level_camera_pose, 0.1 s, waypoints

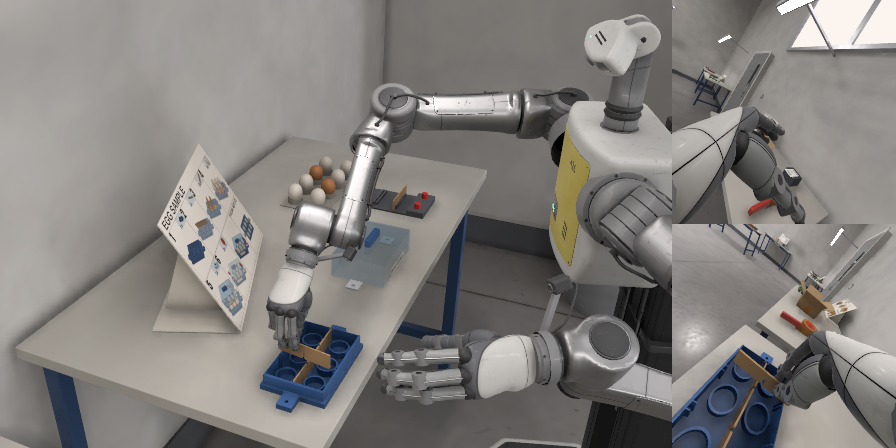R -75 856 1083, -3 100 -7, -40 -8 -91, 0, tips 17 43 134, 25 58 135, 6 56 135, -11 46 60. L 99 563 695, -85 26 46, 52 27 81, 104, tips 9 10 133, 25 -112 135, 7 -113 135, -11 -113 131. Base. Camera 936, 0 48 88, 100 -1 0
R481714521497600493460492409000t500500500i500500500m500500500r500500500 L525641424415526546552527581104t500500500i500500500m500500500r500500500 B500500500

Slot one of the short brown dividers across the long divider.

R482715520495600494469493405000t496518493i498491496m500491495 B500501500
